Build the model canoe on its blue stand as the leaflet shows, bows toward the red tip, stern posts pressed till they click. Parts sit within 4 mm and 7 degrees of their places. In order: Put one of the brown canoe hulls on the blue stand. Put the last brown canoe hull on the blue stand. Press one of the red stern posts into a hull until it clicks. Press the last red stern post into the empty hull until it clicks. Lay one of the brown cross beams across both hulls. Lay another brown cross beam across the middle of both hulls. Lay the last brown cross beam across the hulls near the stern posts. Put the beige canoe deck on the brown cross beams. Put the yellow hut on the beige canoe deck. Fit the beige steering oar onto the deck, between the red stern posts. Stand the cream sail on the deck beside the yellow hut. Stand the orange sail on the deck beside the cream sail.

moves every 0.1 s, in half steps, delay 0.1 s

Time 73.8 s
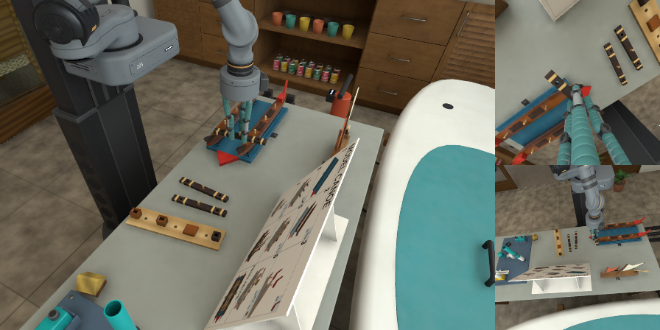C543 R502642433500600500467500406028e465521428

R497510607502512499500
R497510599502512499500e502514560
R497522570502508499500e506520544
R498530538502504499500e509522524
R501522516e503516510
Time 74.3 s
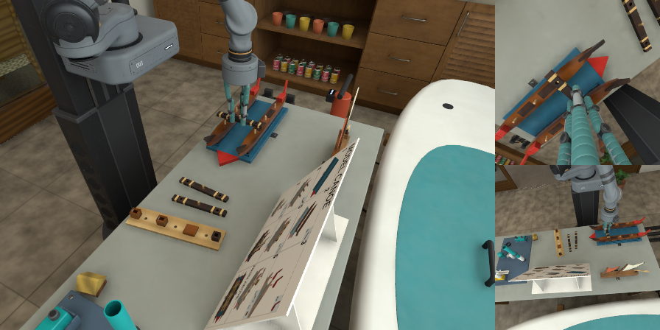C543 R501646457500600499458499409028e468524445

hold
hold
hold
R500508500
R498516501
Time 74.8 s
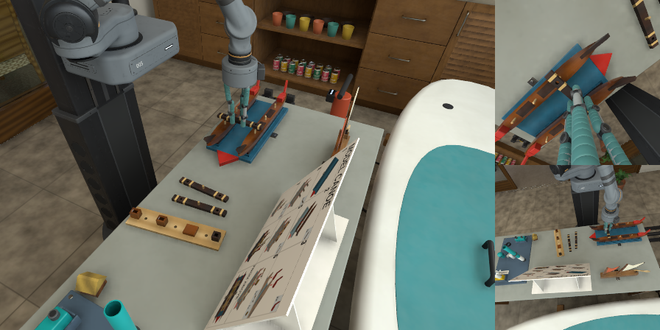C543 R501649459500600500458500409028e469527447

R498520501
R498520501
R500518500
R500518500
hold
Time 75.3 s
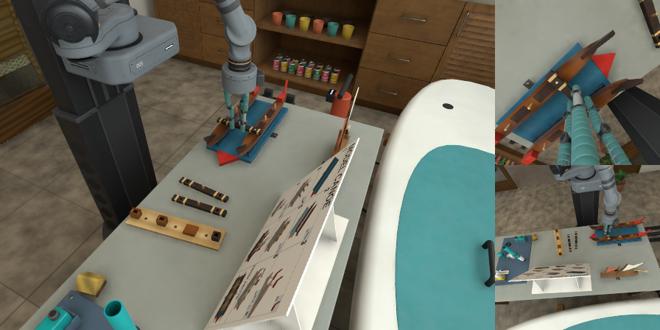C543 R501654459500600500458500409028e470530447

hold
hold
R500500500500500500513
hold
hold
hold
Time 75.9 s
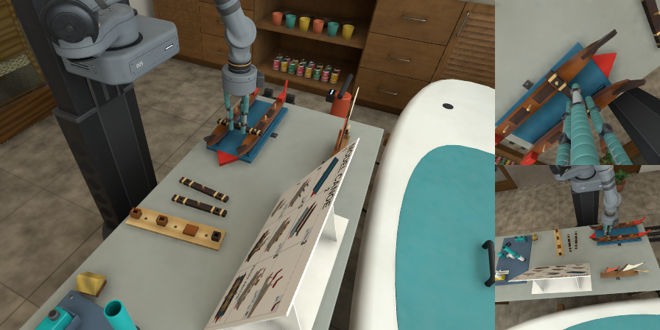C543 R501654459500600500458500409038e471531448

hold
R500494500
R499468498
R498442494500500500506
R487442470
